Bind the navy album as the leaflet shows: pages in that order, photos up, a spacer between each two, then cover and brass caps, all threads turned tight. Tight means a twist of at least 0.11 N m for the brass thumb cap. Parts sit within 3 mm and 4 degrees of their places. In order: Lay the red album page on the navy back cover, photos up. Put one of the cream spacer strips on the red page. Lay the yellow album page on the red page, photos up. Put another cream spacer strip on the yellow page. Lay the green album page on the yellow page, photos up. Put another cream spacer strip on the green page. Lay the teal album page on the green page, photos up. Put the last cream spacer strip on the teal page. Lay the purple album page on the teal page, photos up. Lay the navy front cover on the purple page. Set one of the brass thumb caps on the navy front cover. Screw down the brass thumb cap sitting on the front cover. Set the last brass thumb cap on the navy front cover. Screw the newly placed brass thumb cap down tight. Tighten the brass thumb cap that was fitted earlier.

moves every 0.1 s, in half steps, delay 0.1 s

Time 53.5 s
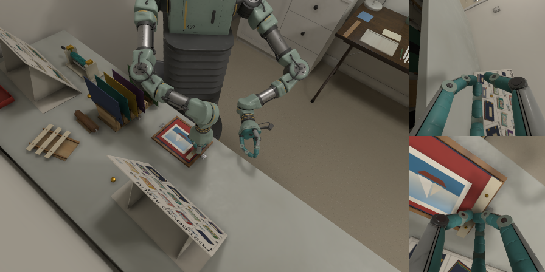C555 R525732392501600501578500438003t500484645i504498640m498508645e467673433 L580721382505508400519402493009t500523647i507497646m493497646e630687475

Rt500487502i519514506m480508502
Rt500491502i512509503m484506502
hold
hold
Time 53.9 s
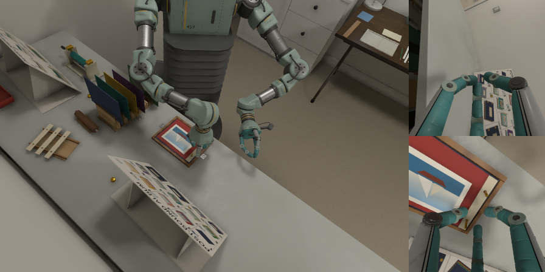C555 R525732392501600501578500438037t500472647i523512646m478514646e467673433 L580721382505508400519402493009t500523647i507497646m493497646e630687475

Ri501501500
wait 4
R498490504
R498478504
R494460504498498500500
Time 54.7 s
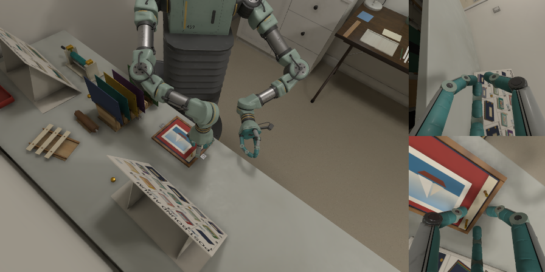C555 R525732392501600501578500438040t500472647i524514647m476514646e467673433 L580721382505508400519402493009t500523647i507497646m493497646e630687475

R490442506498496498500
R477428511496490496500
R463420520494482494500
R443420527490472490500
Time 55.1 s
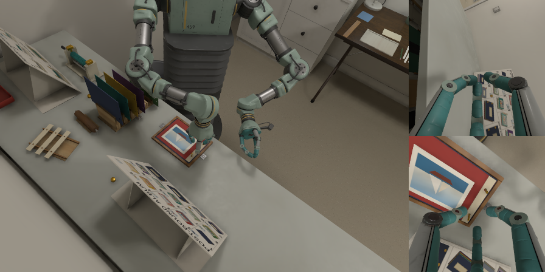C555 R524725392501600500580499439040t500472647i524514647m476514646e464670432 L580721382505508400519402493009t500523647i507497646m493497646e630687475

R424424536487464487500
R410428538485458485500
R404430539483454485500
R400432539483454487500
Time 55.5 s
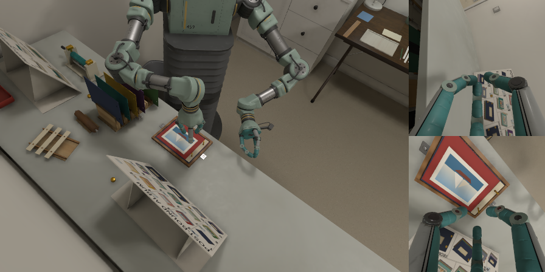C555 R513712397509599494589489457040t500472647i524514647m476514646e448665432 L580721382505508400519402493009t500523647i507497646m493497646e630687475

R398434537481452487500
R396436533480454489500
R394438531480452491500
R395440529478452491500
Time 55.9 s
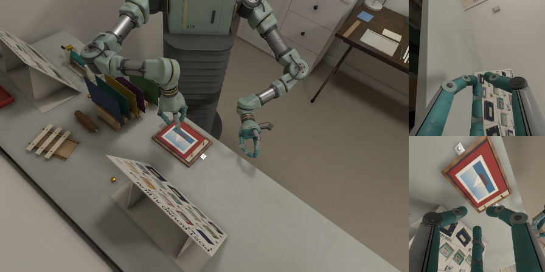C555 R497702402518597487596479482040t500472647i524514647m476514646e427662438 L579721382505508400519402493009t500523647i507497646m493497646e630687475

R393442529478452493500
R391444527478454493500
R389446525478454495500
R389448525476454495500
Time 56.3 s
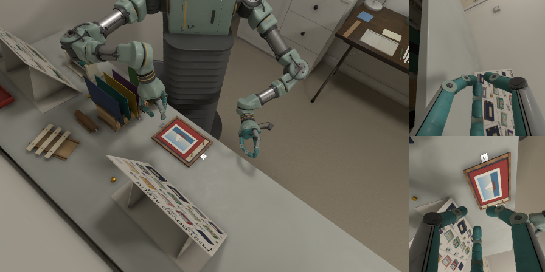C555 R481694406526595481596475509040t500472647i524514647m476514646e409659448 L579721382505508400519402493009t500523647i507497646m493497646e630687475

R387450525476454497500
R387454525474454497500
R385456523474454499500
R383460522474454499500
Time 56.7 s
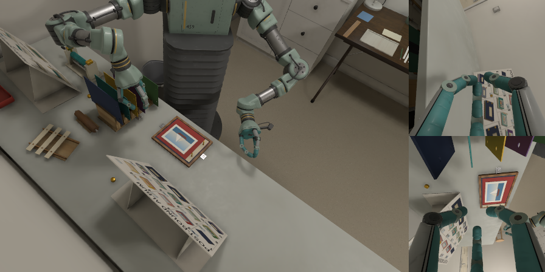C555 R464686409534591476590476535040t500472647i524514647m476514646e393655462 L579721382505508400519402493009t500523647i507497646m493497646e630687475

R381460522472454499500
R379464522472454499500
R379468522472456501500
R377472524472456503500
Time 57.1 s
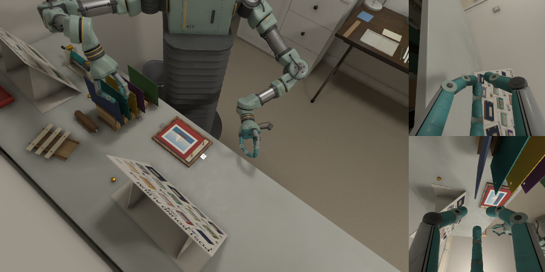C555 R445681412541587473578482559040t500472647i524514647m476514646e382652479 L579721382505508400519402493009t500523647i507497646m493497646e630687475

R377474524472456503500
R381480522472458503500
R389482523472460503500
R407488518476468503500
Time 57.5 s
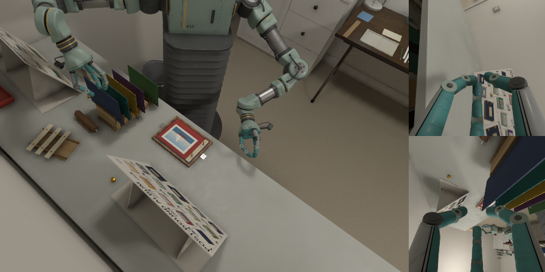C555 R427677415547583470563492577040t500472647i524514647m476514646e376649494 L579721382505508400519402493009t500523647i507497646m493497646e630687475

R429490515482474503500
R455494510
hold
hold
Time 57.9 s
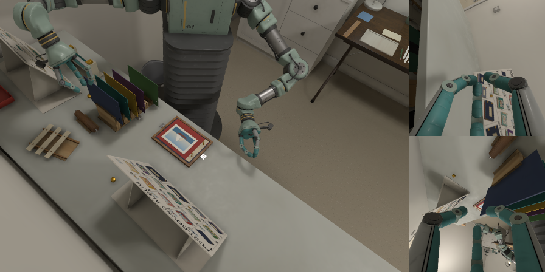C555 R415676417550581469552501585040t500472647i524514647m476514646e374646502 L579721382505508400519402493009t500523647i507497646m493497646e630687475

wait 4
R504496504
R506496504
R508496504
R506496502
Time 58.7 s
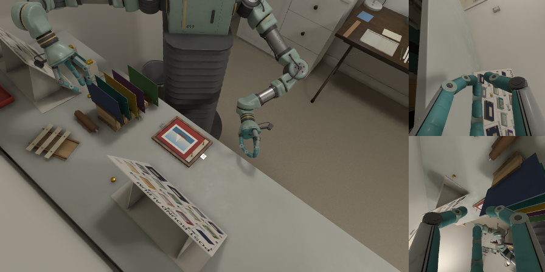C555 R415676417550581469552501586040t500472647i524514647m476514646e374646502 L579721382505508400519402493009t500523647i507497646m493497646e630687475

hold
hold
hold
B499501499
B491505495
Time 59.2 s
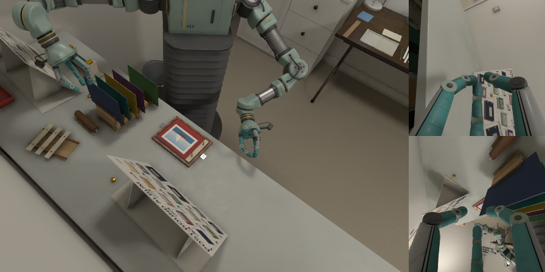C555 R415676417550581469552501586040t500472647i524514647m476514646e374646502 L579721382505508400519402493009t500523647i507497646m493497646e630687475

B479513487
B465522478
B456529471
B451532469
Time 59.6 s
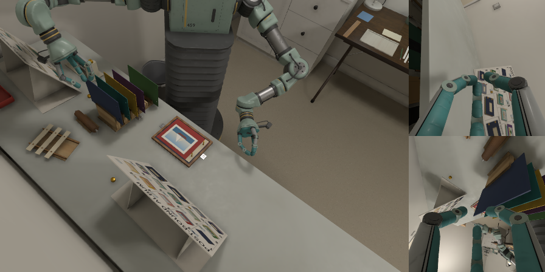C555 R415677423549581469553500585040t500472647i524514647m476514646e376646515 L577722385503508400519402492009t500523647i507497646m493497646e632687480

B453531470
B460526474
B472518481
B486509491
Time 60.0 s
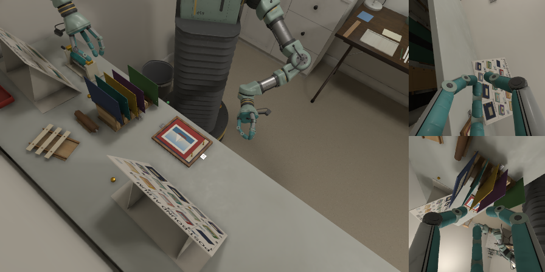C555 R418675459546581463561502579040t500472647i524514647m476514646e385646547 L576720405494507400518402492009t500523647i507497646m493497646e637687490

hold
hold
hold
hold
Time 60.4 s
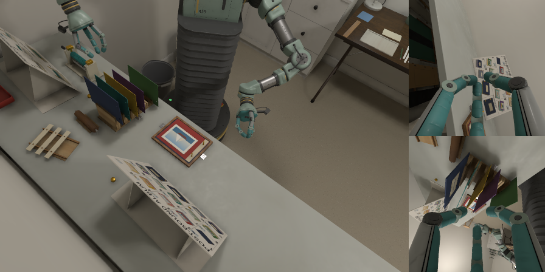C555 R417677462545581463563501578040t500472647i524514647m476514646e387647552 L575722405492508401518402491009t500523647i507497646m493497646e637687492

hold
hold
hold
hold
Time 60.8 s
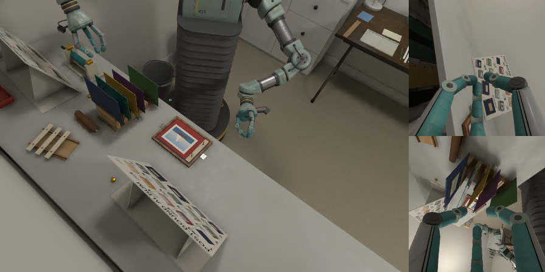C555 R417676463545581463562501578040t500472647i524514647m476514646e387646553 L575721406492508401518402491009t500523647i507497646m493497646e638687492

hold
hold
hold
hold
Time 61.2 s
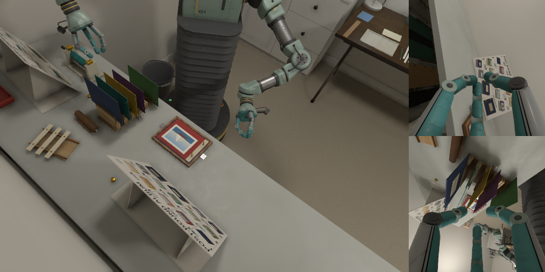C555 R417676462545581463562501578040t500472647i524514647m476514646e387646552 L575721406492508401518402491009t500523647i507497646m493497646e637687492

hold
R504506502 L492492508498500500500i513492500m487492501
R504516502502500500500 L477486515496500502500t500505500i517489500m483489501
R504534504 L453476528492498504500
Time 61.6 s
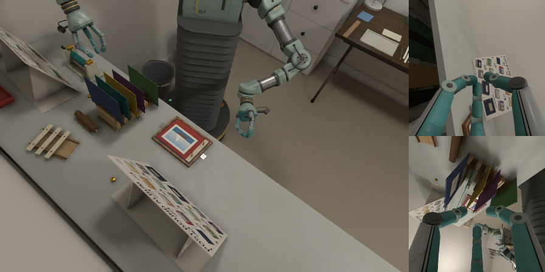C555 R417676462545581463562501578040t500472647i524514647m476514646e387646552 L575721406492508401518402491012t500523647i508496646m492496646e638687492

R504548506504500498500 L432466541488498503500
R504558506502500500500 L411460552484498505500e443536483
R502562504500500500500 L399452559482500507500e433540483
R502552500 L391450563480500509500e423546484
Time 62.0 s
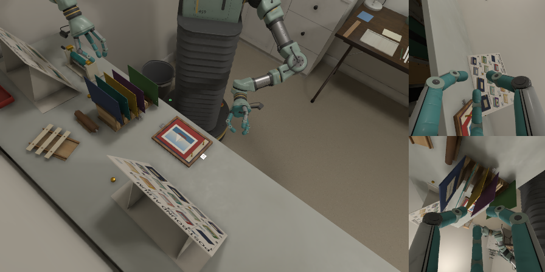C555 R418682462546581464562500578040t500472647i524514647m476514646e387647553 L568718410493504400519402495038t500528647i523486646m477486647e633690491

R500540498496500502500 L389448563477500511500e416552488
R502522498 L387448563475502511500e410554492
L387448563475504511500e406554498
L387448563475506513500e404550499
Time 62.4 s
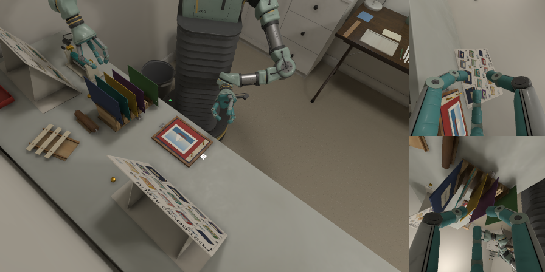C555 R417691462545581463562501578040t500472647i524514647m476514646e387647554 L549709420493491401524403507039t500528647i524486646m476486647e621698489

L387448561473506515500e400546503
L387448561473508517500e398542505
L387446559471510517500e398536505
L387446559471512519500e398528505
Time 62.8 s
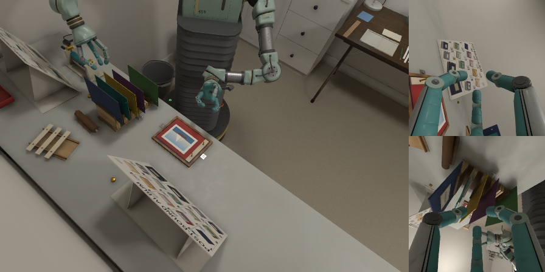C555 R418691462545581463562501578040t500472647i524514647m476514646e387647555 L531701429491477403531407519039t500528647i524486646m476486647e606705489

L387444557471514519500
L387444555471516521500
L387442553469518521500
L393444551471518521500
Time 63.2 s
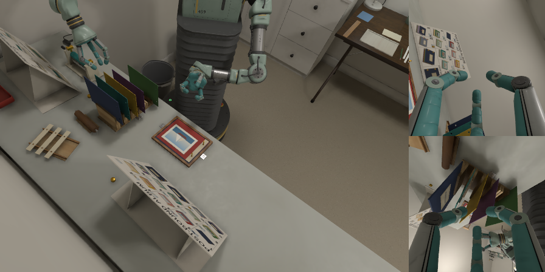C555 R417691462545581463562501578040t500472647i524514647m476514646e387647554 L513693438487462408542414530039t500528647i524486646m476486647e591710490

L404446545473518521500e408488498
L424456536477514517500
L445466527483512513500
L467478516490508508500
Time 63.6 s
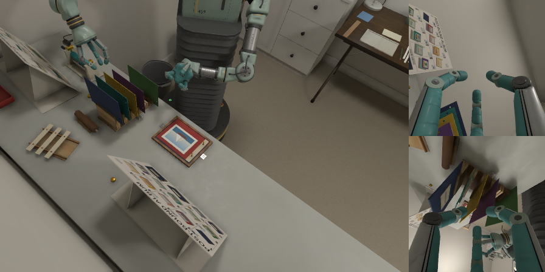C555 R417691462545581463562501578040t500472647i524514647m476514646e387647554 L497685445484447416554424538039t500528647i524486646m476486647e576709490

hold
hold
hold
hold
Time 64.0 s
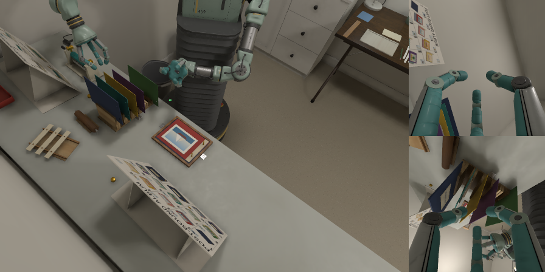C555 R418691462545581463562501578040t500472647i524514647m476514646e387647554 L493682447483443419557428539039t500528647i524486646m476486647e573708490

R504502500t500505500i496498500m503498500
R506508498t500506500m504497500
R514520493t500506500i496498500
R519528487500502500500t500506500i496498500m504497500
R523534483t500506500i496498500m504498500
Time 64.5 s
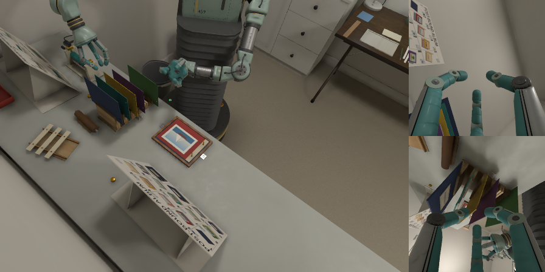C555 R418692461545581463562501578032t500477647i521512647m479512647e387647554 L493682447483443419557428539039t500528647i524486646m476486647e572708490

R525536483t500506500i496497500m504498500
R523530487t500506500i496497500m504498500
R516522491t500506500i496497500m504497500
R510512496t500506500i495498500m504497500
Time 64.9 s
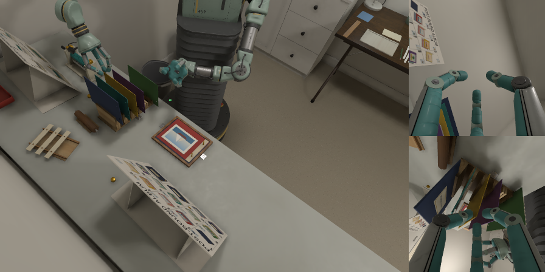C555 R421697459545581463563501578022t500483647i517510647m483510647e387649551 L493682446483443419557428539039t500528647i524486646m476486647e572708490

Rt500506500i495498500m504497500
Rt500506500i495498500m505498500
R504498502t500506500i495497500m505498500
Rt500501499i495497500m505497500
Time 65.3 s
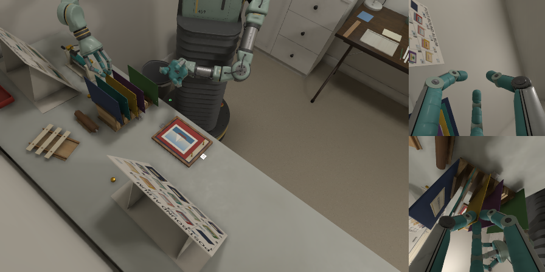C555 R422700458545581462563501578009t500491647i511507647m488507647e387650550 L493682447483443419557428539039t500528647i524486646m476486647e572708490

Ri500499499m505496499
Rm506496499
Rt500502499i498498499m504497499
Rt500513494i485491492m513491491
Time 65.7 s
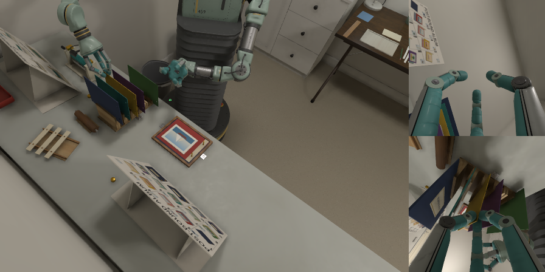C555 R422700458545581462563501578005t500490647i509506647m491506647e387650550 L493682447483443419557428539039t500528647i524486646m476486647e572708490

Rt500522487i474484481m524485480
Rt500529480i468481472m531481470
R502494502i471482473
R502486502t500527481m529481472
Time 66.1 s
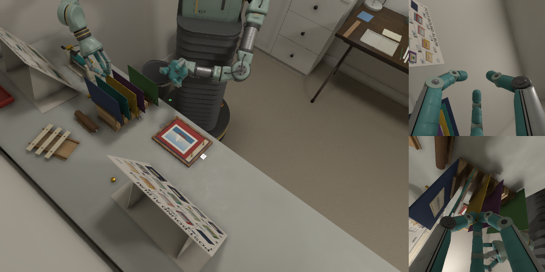C555 R422700458545581462563501578000t500493646i505504645m495505646e387650550 L493682446483443419557428539039t500528647i524486646m476486647e573708490

R502472502
R504450498500500498500i472481474
R506430492500500492500
R513408477501498484500
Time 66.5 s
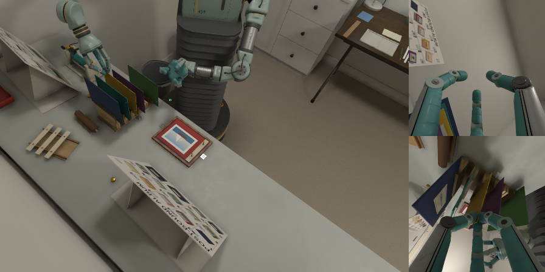C555 R422697458545581462563501578000t500493646i505504645m495505646e387649550 L493682447483443419557428539039t500528647i524486646m476486647e572708490

R520394461503498474500
R531388441506500464500
R542388426510500458500
R554394412516502457500
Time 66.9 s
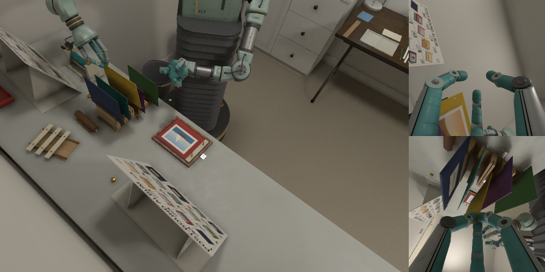C555 R425683453554576464562493578000t500493646i505504645m495505646e388651543 L493682447483443419557428539039t500528647i524486646m476486647e572708490

R567402405522502457500
R579414404528506461500
R591426406532508463500
R602438417536510468500
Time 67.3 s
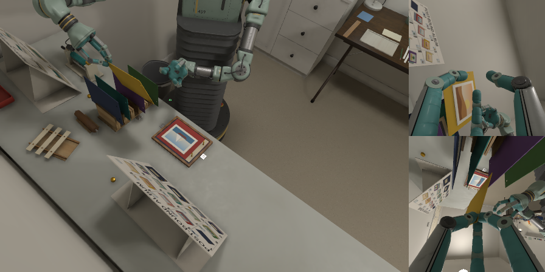C555 R435666437571564471559468574000t500493646i505504645m495505646e395652523 L493682446483443419557428539039t500528647i524486646m476486647e572708490

R612446427537512470500i473480475
R621452446541514474500
R626460462543516480500
R625466482543518484500
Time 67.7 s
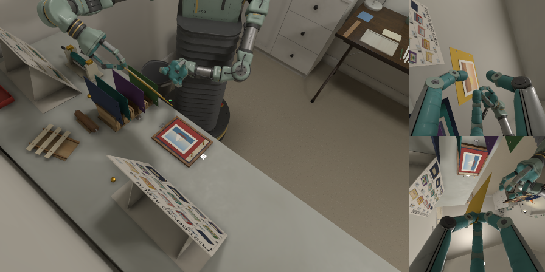C555 R452658425579558480556444561000t500493646i505504645m495505646e405651505 L493682446483443419557428539039t500528647i524486646m476486647e572708490

R618470496539518488500e536500460
R598476507530516491500e523500475
R576482512522512493500
R546490510514508497500
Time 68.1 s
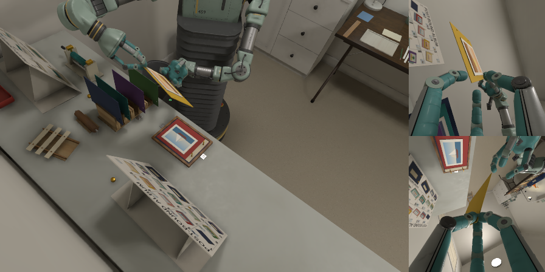C555 R470654424581556484557430543000t500493646i505504645m495505646e411650497 L493682446483443419557428539039t500528647i524486646m476486647e572708490

hold
hold
Rt499526482i474479475m529481471
hold
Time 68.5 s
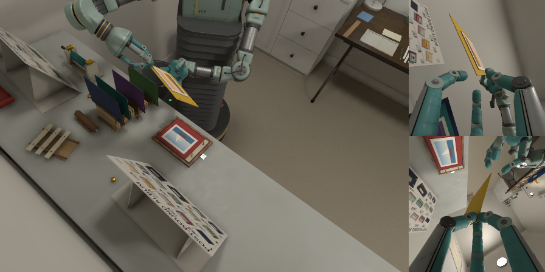C555 R474654425581556484557428539000t500493646i505504645m495505646e412650496 L493682446483443419557428539039t500528647i524486646m476486647e572708490

hold
L502494500t500495500i496503500m505503500
L498492496500498502500
L495486488t500495500
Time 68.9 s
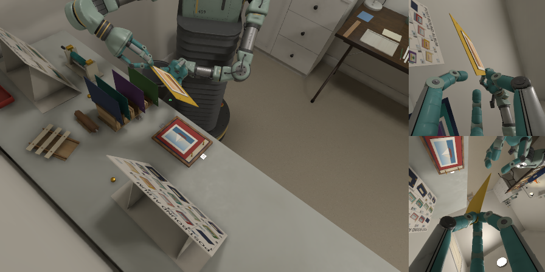C555 R474654425581556484557428539000t500493646i505504645m495504646e412650496 L493682446483443419557428539035t500526647i522487646m478487647e572708490

L491482482500496504500t500495500i496502500m505503500
L489478473t500495500i496502500m505503500
L489476469t500495500i496502500m505503500
L491474470500498502500t500495500i496502500m505503499
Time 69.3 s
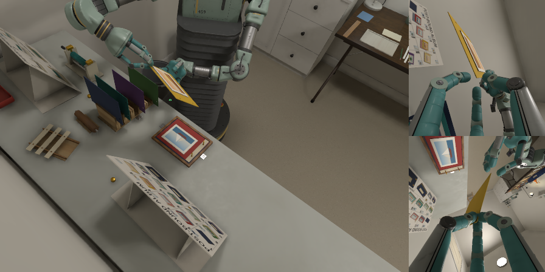C555 R474654425581556484557428539000t500493646i505504645m495504646e412650496 L491680443486443419558429540023t500519647i518489646m484490647e570707489

L495474472t500495500i496502500m505503499
Rt499526482i475479476m529480471 L497478478t500495500i496502500m505503500
L499482484t500495500i496503500
L500488490t500495500i496503500m504502500
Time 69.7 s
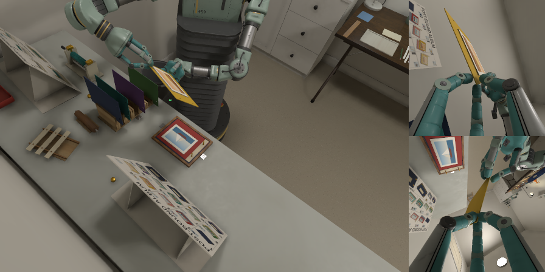C555 R474654425581556484557428539000t500493646i506504645m495504646e412650496 L490676438487443419558429541012t500513647i514492647m489493647e568703487

Lt500495500i496503500m505503500
Lt500495500i496503500m505503500
R504496504 Lt500501500i495503500m500501500
Lt500501499i495503499
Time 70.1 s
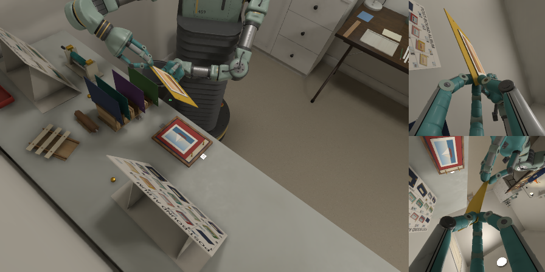C555 R473654425581556484557428539000t500493646i506504645m495504646e412650497 L490676437487443419558429540004t500509648i510494647m493494648e568702486

Li494503499
Lt500492497i494504496m509506496
Lt500481491i483511487m522513486
Lt500473484i473517476m531518474
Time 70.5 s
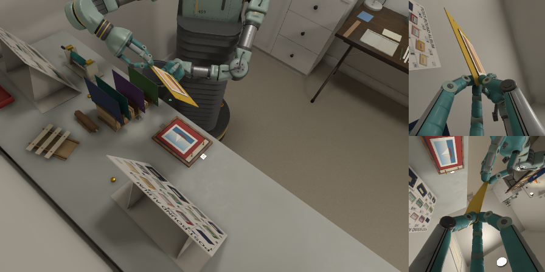C555 R474653425581556484557428539000t500493646i506504645m495504646e412650497 L490676437487443419558429540001t500510647i506496647m493496647e568702486

Rt499526482i476478477m529480470 Lt500473481i470518472m532519470
Li470518471
Lt500474482i470518472
Rt499521487i481483484m523484479
Rt500507496i493494495m509494494
Rt500499500i501500500m499500500
Rt500498500i502501500m498501500
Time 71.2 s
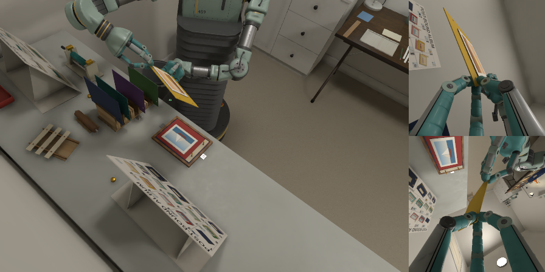C555 R474654425581556484557428539000t500492647i506504646m495504646e412650497 L490676437487443419558429541000t500507646i505496646m495496646e568702486

Rt500498500i503501500m498501500
Rt500497499i503502499m497502499
Rt500488499i512506500m489505500
Rt500482499i516508501m484508501
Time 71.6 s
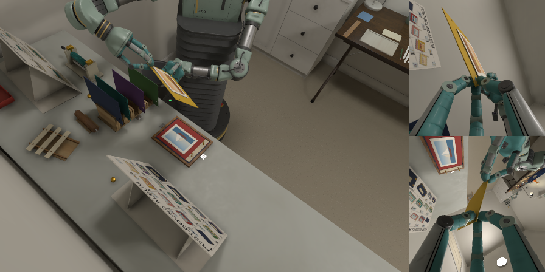C555 R474653425581556484557428539007t500487647i509506645m492506646e412650497 L490676437487443419558429540000t500507646i505495646m495496646e568702486

Rt500486500i513507501m486507501
Rt500493500
Rt500499500
hold
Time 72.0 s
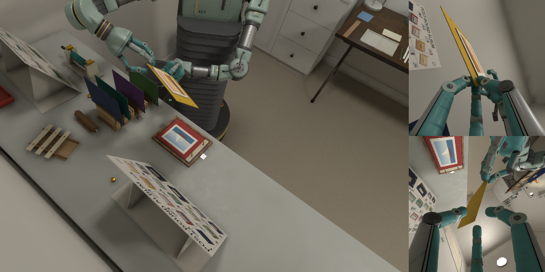C555 R474653425581556484557428539039t500472646i523513646m477514646e412650497 L490676437487443419558429540000t500507646i505495646m495496646e568702486

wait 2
R500496504
R492488506
R478482509
R455476516502504502500
R435478525506508506500
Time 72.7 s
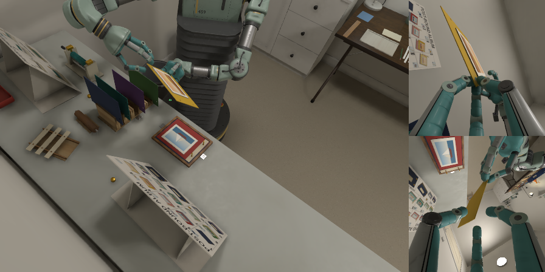C555 R472652425581556484557428539039t500472646i524514646m476514647e411650497 L490676437487443419558429540000t500507646i505495646m495496646e568702486

R418490536509514512500 L502504502502500498500
R408506546515520519500 L504512500508498494500
R405526556519526523500 L508530494517496489500
R405538560523530525500 L512544491525494483500e516506499
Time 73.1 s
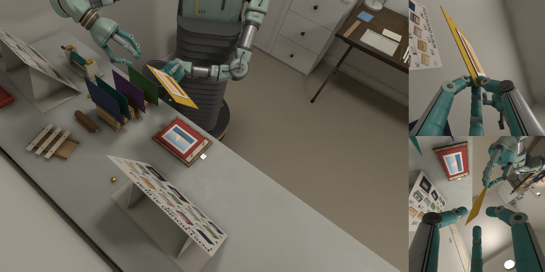C555 R461651429577561482563429532039t500472646i524514646m476514647e406646503 L490676437486444418557428540000t500507646i505495646m495496646e568702486

R407544562525532527500 L517560487531494479500e520508501
R409546562527532527500 L519572487535492476500e522510503
R409546562527534527500 L521580487539492474500e522514507
R411546562527534527500 L523586489539490472500e520516509
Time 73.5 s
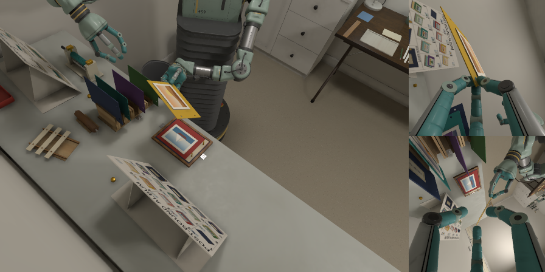C555 R444659439563574479577437510039t500472646i524514646m476514646e399645514 L492687435484460410547416528000t500507646i505495646m495496646e571704487

R409544560527534527500 L524588491539490472500e518516509
R411542558527534527500 L526590493539490470500e514516511
R409542556525534527500 L526592495539488472500e511516513
R409540554525534527500 L528590495539488472500e505516512
